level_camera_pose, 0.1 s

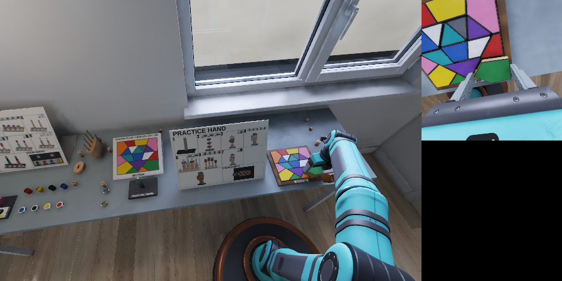R 502 842 429, 0 100 0, 99 0 15, 79. Camera 898, 1 82 58, 100 -1 0
R625711357500600500599500515079

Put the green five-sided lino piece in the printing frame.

R625711357500600500599500515076
